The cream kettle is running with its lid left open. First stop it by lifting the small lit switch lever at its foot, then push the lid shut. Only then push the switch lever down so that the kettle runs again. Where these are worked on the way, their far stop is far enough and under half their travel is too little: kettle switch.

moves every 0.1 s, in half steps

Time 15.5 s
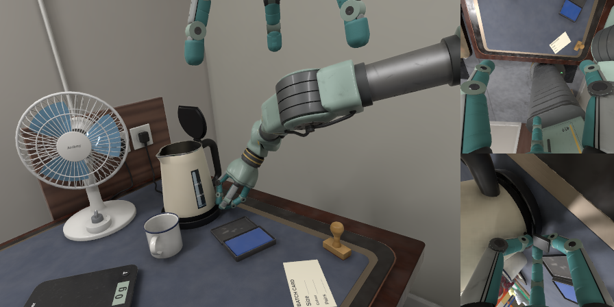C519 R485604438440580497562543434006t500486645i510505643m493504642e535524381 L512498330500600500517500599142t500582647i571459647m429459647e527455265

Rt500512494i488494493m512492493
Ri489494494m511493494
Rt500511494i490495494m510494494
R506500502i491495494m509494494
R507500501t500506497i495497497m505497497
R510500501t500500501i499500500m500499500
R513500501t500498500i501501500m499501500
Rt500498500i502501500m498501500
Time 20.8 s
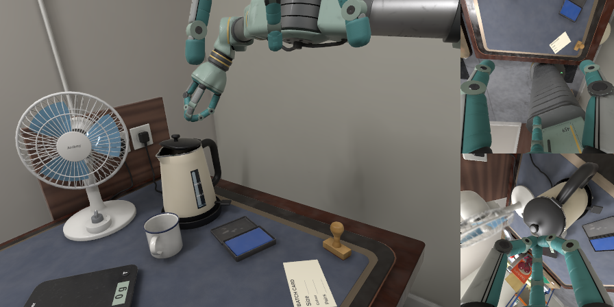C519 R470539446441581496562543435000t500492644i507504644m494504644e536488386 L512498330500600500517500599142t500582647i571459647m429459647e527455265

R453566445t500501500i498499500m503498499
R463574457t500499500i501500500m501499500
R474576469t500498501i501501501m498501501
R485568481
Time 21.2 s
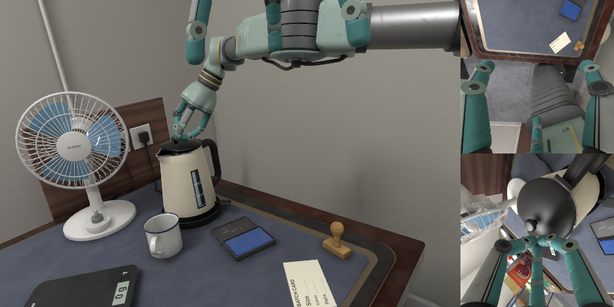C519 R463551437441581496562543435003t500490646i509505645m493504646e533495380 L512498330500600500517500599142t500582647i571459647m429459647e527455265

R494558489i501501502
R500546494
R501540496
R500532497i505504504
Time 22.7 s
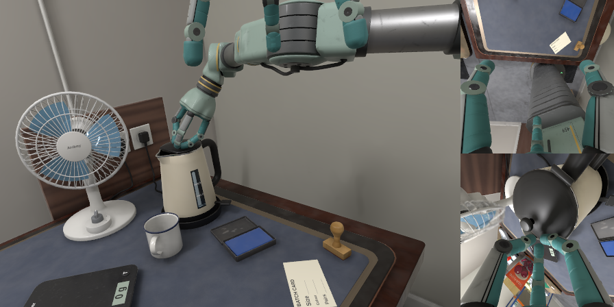C519 R462553436441581496562543435008t500489647i511508648m492508647e532496378 L512498330500600500517500599142t500582647i571459647m429459647e527455265

R584466507
R610484509i493494497m499497500 L506500502
R618506511i489490496
R615530511i489490496
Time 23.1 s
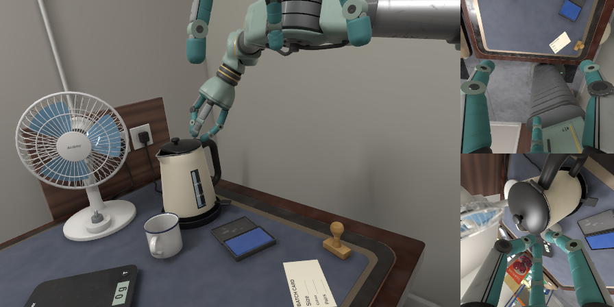C519 R477548437440580497562543434011t500489647i516511650m491505647e532488374 L513497330500600500517500599142t500582647i571459647m429459647e527455265

R594558511i493494497
R567588508
R539614507e492562503 L503502503
R516632506
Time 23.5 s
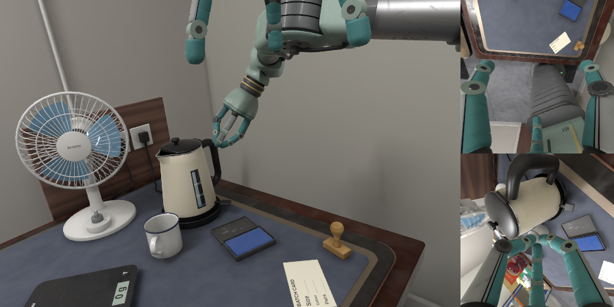C519 R489556438440580497562543435006t500489647i509506647m491505647e532491376 L513497330500600500517500599142t500582647i571459647m429459647e527455265

R503638505
R497640503
R496630505
R497614503
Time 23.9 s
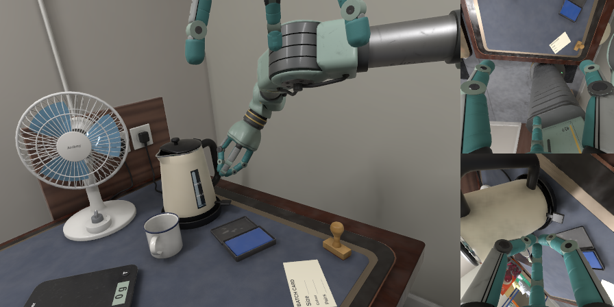C519 R489578439441581496562543435005t500489647i509505647m491505647e532507379 L512497330500600500517500599142t500582647i571459647m429459647e527455265

R497590503
R499566502
R499542502
R502522501
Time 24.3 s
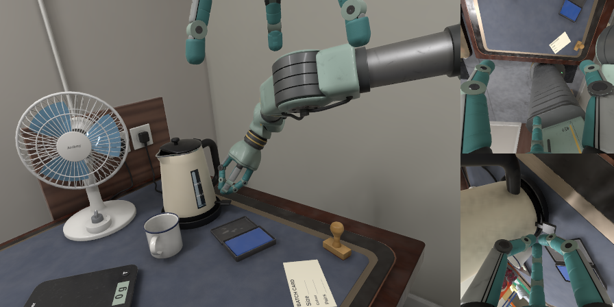C519 R488592439441581496562543435005t500489647i509505647m491505647e533516380 L513497330500600500517500599142t500582647i571459647m429459647e527455265

hold
hold
hold
R499514502
R496528499
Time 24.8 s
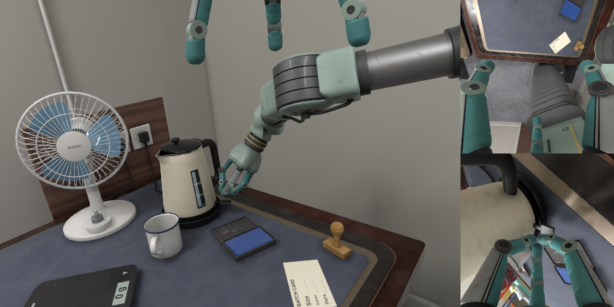C519 R488594439441581496562543435005t500489647i509505647m491505647e534517380 L512497330500600500517500599142t500582647i571459647m429459647e527455265

R496540499e503522497
R497544500
R499540502
R502534501
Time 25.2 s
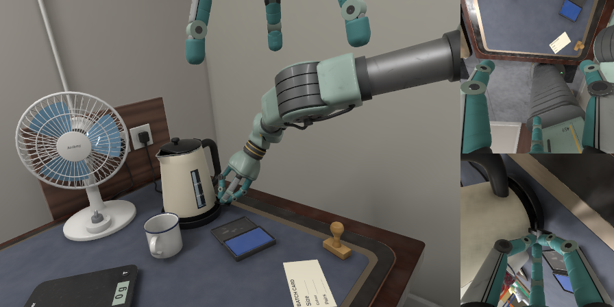C519 R487600439441581496562543435005t500489647i508505647m491505647e535521381 L512497330500600500517500599142t500582647i571459647m429459647e527455265

R503526500
R503514500
R504496498i504502502
R507478498
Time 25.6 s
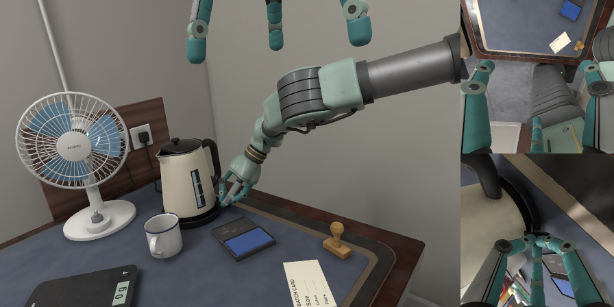C519 R487602439441580496562543435003t500489647i506503645m491505647e535523382 L513497330500600500517500599142t500582647i571459647m429459647e527455265

R520458496i505504503
R531446495
R538450493i500501500
R535460494
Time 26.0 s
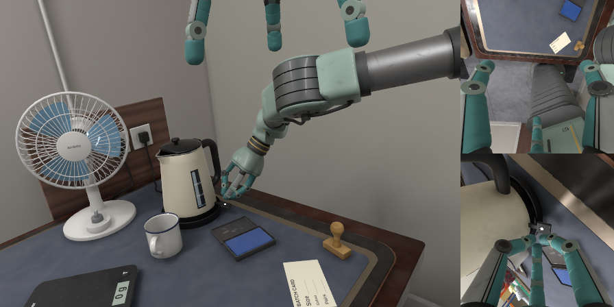C519 R491595438441580497562543435006t500489647i510506647m491505647e533517379 L512498330500600500517500599142t500582647i571459647m429459647e527455265

R525478496
R515490498i499499500
hold
hold
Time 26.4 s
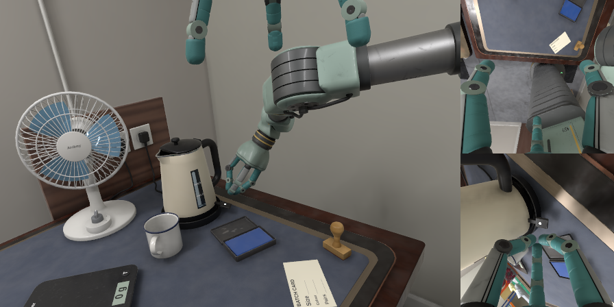C519 R494592437441581496562543435005t500489647i509505647m491505647e532514378 L512497330500600500517500599142t500582647i571459647m429459647e527455265

hold
R513492498t500497500i503502500m497502500
R528480495t500488500i511506500m490506500
R552458490t500480500i518510500m483510500
R571442486t500477500i523513500m478513500e489434477
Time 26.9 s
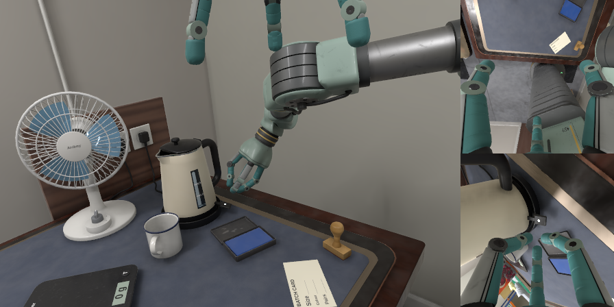C519 R497589436441581496562543435023t500479647i517510647m483509647e532512377 L512498330500600500517500599142t500582647i571459647m429459647e527455265

R580432482t500473500i525514500m475515500
R577434482t500472500i525515500m474515500
R563446486t500471499i525515499m474515499
R548462491t500473499i525515499m475515499
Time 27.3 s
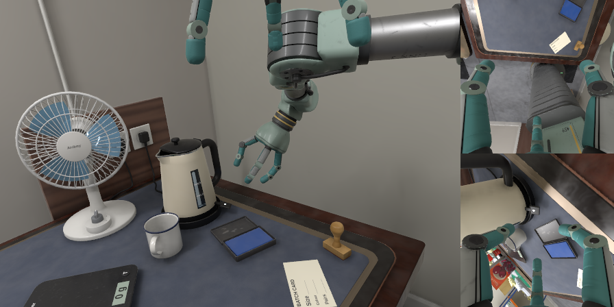C519 R508578433441580497562543435090t500446647i545526647m454526647e531500377 L513497330500600500517500599142t500582647i571459647m429459647e527455265

R530478497t500472499i525514499m475514499
Rt500483500i518510499m482510499
Rt500492501
R504502501t500495500m497502500
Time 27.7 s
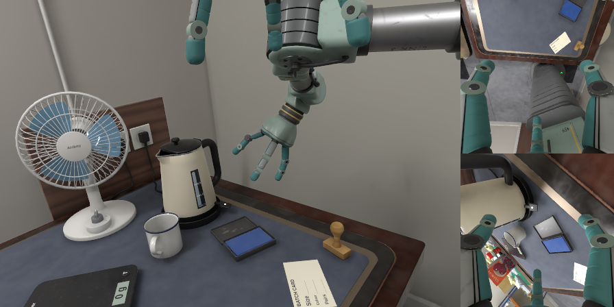C519 R512575433441580496562543435142t500420647i570540646m430540646e532497377 L512497330500600500517500599142t500582647i571459647m429459647e527455265

Rt500497499
Rt500499499
hold
hold
